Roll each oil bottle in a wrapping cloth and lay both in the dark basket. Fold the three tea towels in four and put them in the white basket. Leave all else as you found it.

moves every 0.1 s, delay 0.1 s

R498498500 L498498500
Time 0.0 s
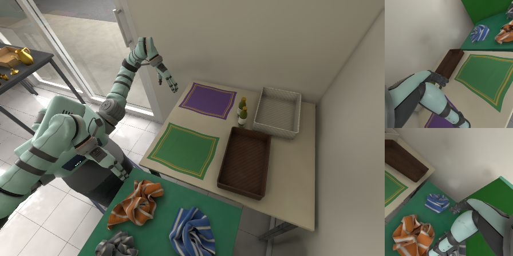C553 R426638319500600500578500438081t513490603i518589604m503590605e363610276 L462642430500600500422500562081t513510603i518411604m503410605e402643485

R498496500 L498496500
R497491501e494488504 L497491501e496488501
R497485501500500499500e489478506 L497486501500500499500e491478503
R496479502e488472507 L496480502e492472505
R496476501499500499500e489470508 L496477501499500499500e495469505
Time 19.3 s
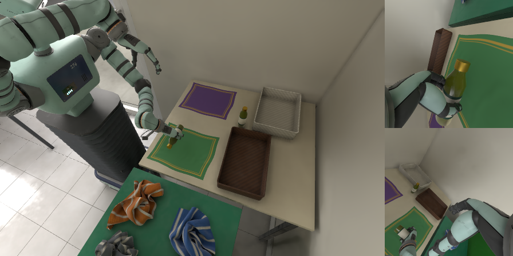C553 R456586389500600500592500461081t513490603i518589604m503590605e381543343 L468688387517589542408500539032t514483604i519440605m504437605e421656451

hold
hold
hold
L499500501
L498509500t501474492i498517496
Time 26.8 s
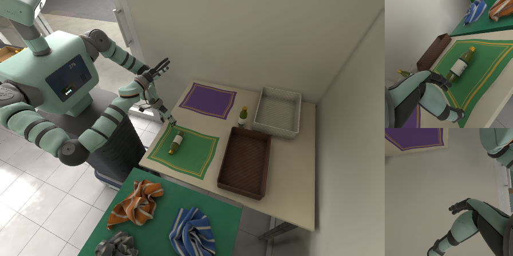C553 R470609418593464511494513599081t513490603i518589604m503590605e390628330 L455692412500600500414500551053t513494604i518428605m504428605e415662495

R500575443558533552500e468551512
R488577448552534547500e468543511
R477574454545533542500e469535510
R468568461538532537500e471529509
R463561468531531534500e473525510
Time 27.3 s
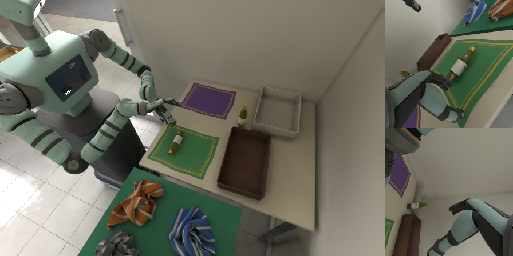C553 R468653388569567473570449550081t513490603i518589604m503590605e373654335 L455692412500600500414500551053t513494604i518428605m504428605e415662495

R461552475525528530500e476520510
R462543481520525525500e479516509
R465534485515521521500e482513508
R470526489511517517500e485511507
R476518492508514513500e489508506
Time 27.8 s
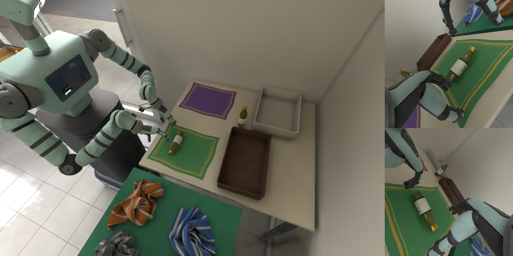C553 R446681376515599492598485490081t513490603i518589604m503590605e360665339 L455692412500600500414500551053t513494604i518428605m504428605e415662495

R483511495505509509500e493505504
R491505498502505505500e497502502
R496501500
R498499500500500500500
hold
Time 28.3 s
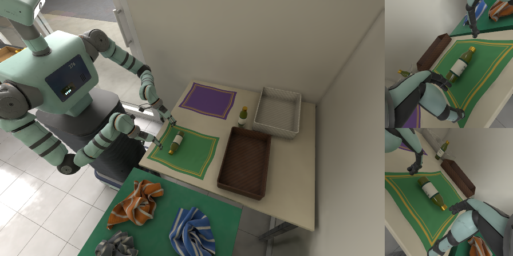C553 R438687373500600500597500474081t513490603i518589604m503590605e356667341 L455692412500600500414500551053t513494604i518428605m504428605e415662495

hold
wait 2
R499498500
R498497500
hold
hold
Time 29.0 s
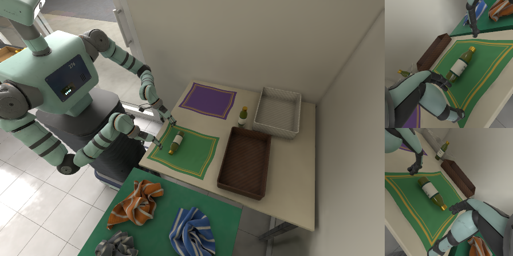C553 R438687373500600500597500475081t513490603i518589604m503590605e356667341 L455692412500600500414500551053t513494604i518428605m504428605e415662495

R500500500 L499499500t500499500i500501500
R500504500t500506501i500494501m500494500 L500502500t500494500i500505500m500505500
R500509500t500511501i500489501m500488500 L501505500
R500511499t500511501i500488501m500488500 L501506500t500495500i500505500m500505500
R500510499500500499500t500512500i500489500m500488500 L500506500499500499500t500496500i500505500m500505500
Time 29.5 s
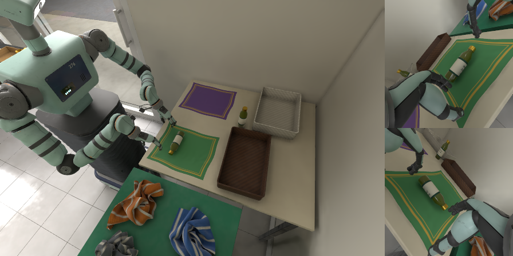C553 R438689373500600500597500475076t513495604i518583605m503584605e355667341 L455694412500600500414500551046t513490604i518432605m504431605e415662495

R500510500t500511500i500489500m500488500 L500505499t500496500m500505500
R499510501t500512500i500489500m500488500 L500505500t500496500m500501500
R500509500t500502500i500500499m500499500 L500505500t501483497i499511498m500505499
R500508499500500499500t500511499i500494499m500497499 L500504500t500499500i500502500m500501500
R500507499t500501500i500497500m500497500 L500504499i500499500
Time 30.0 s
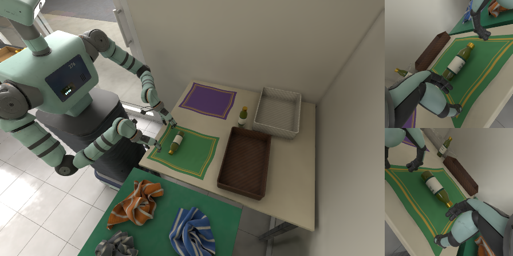C553 R439696373501600500597499475044t513511605i518567605m504567605e354668340 L456698412501600499414501552032t513482604i518439605m504437605e414663496

R499507500t500504500i500495500m500495500 L500504499499499499500t499507501i500495501
R499506500t500503500m500499500 L500504500
R499506500500501499500t501519496i500489498m500495499 L500504501500500499500
R499505500t500501500i500499500m500498500 L499503500
R500504501 L499503500
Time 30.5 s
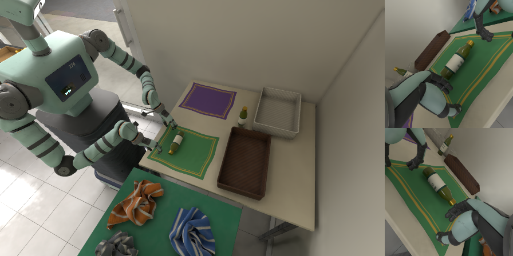C553 R439700373502600500597498474031t513519604i518561605m504564605e353668340 L456701412502600499414502551034t513484604i518437605m504437605e413663496

R500504500 L499503500
R499503500 L500502500
R498503500 L499502500
R499503500 L499502500
R499502500 L499502500
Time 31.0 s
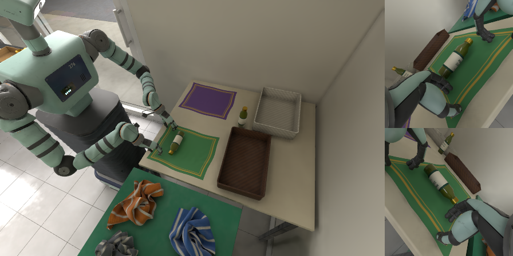C553 R439703373502600500596498474033t513516604i518562605m504563605e352668340 L456703412502600499414502551034t513484604i518437605m504437605e413664496

R499501500 L499502500
R499501500 L499501500
L499501500
hold
Rt500499500
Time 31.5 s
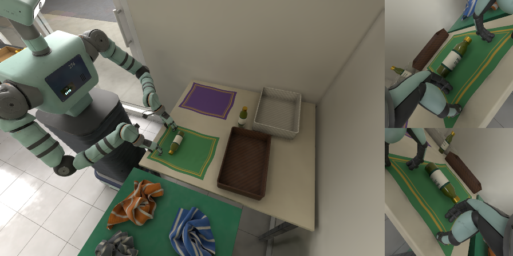C553 R439704373502600500596498474033t513517604i518562605m504563605e352668340 L456704412502600499414502551034t513484604i518437605m504437605e412664496

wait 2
R500500500t500504500i500496500m500495500 L500500500t500495500i500505500m500505500
R501500500
Ri500496500m500495500 L501500499i500505500m500505500
R501500499t500504500i500496500m500495500 Lt500496500i500505500m500505500
Rt500504500i500496500m500495500 L501500499t500496500i500505500m500505500
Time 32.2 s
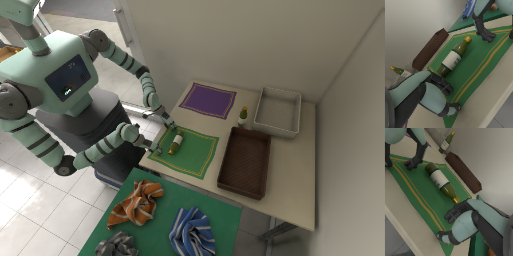C553 R439704373502600500596498474027t512519604i518559605m504558605e353668340 L456704412502600499414502551026t512480604i518442605m504442605e413664495

R501500499t500504500i500496500m500495500 L501499499i500506500m500505500
R501500499t500504500i500496500m500495500 L501500499t500496500i500506500m500505500
R501500499t500504500i500496500m500495500 L501500499t500496500i500506500m500505500
Rt500505500i500496500m500495500e503498497 Lt500496500i500506500m500505500
R501500500t500505500i500496500m500495500 L501500499t500495500i500506500m500505500
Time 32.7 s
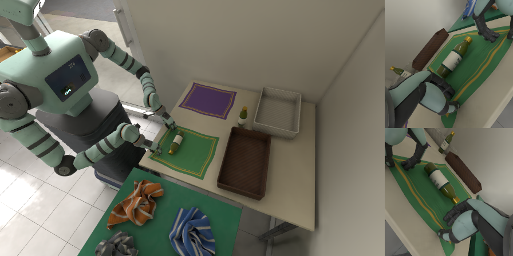C553 R440704373502600500596498474016t512523604i518553605m504550605e353668340 L457704411502600499414502551014t512477604i518450606m504450605e413664495

Rt500505500i500496500m500495500 Lt500495500i500507499m500505500
R501500499t500505500i500495500m500495500 L501500499t500495500i500507499m500505500
R501500499t500505500i500495500m500495500 Lt500495500i500507498m500505500
R501500499t500505500i500495500m500495500 Lt500493500i500506498m500505500
Rt500506500i500495500m500495500 L500500500t500497499m500506499
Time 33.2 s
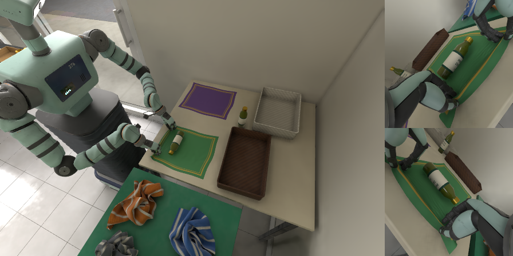C553 R441704373502600500596498474003t512529605i518546605m504543605e354667339 L458704411502600499414502551004t512473605i518457606m504456606e414664494

R500501500t500506500i500495500 Lt502483494i499509496m500506497
R500501500t500508499i500494498 Lt504468485i497518491m501511493
Rt501512496i499493497m500495497 Lt505460476i496524485m501514491
Rt503527488i498483492m501490494
Rt505539477i497476486m502486491 Lt505460476i496524484m501510494
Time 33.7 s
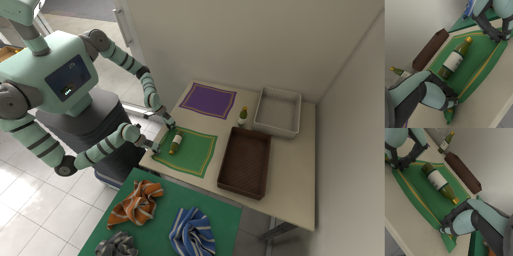C553 R441704373502600500596498474000t512531606i518542605m503540606e354667339 L458704411502600499414502551000t513470605i518461605m504463603e414664494

Rt506541474i497474484m502486491
Rt506539475 Lt505461476i496525484
hold
hold
R500497499 L501496500
R501493499 L502492500t505461476
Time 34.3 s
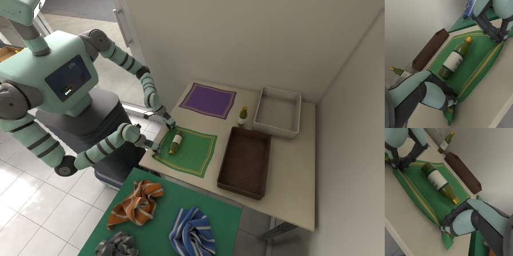C553 R441704373502600500596498474000t513533605i518542605m504536604e354667339 L458704411502600499414502551000t514469605i518460605m504463604e414664494

R502491499 L502489499
R503490499 L502489499
R503489498 L502489498m501511493
R504488498500500502500 L503488498501500502500
R505488497500500503500 L505488498e511493495
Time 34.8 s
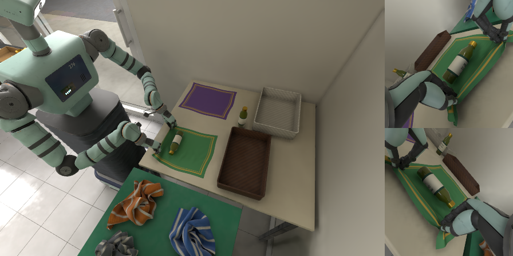C553 R443700372502600500596498474000t513534605i518542605m504535603e356667339 L460699410501600499414502551000t513469605i518460605m504463604e415663493

R506489497501499503500 L506489497501500502500
R506490497501500502500 L507489497501500502500
R507490497500500502500 L507490497502500503500
R508491497500500503500 L508491496502500503500
R509492496501500503500 L509492496502500503500
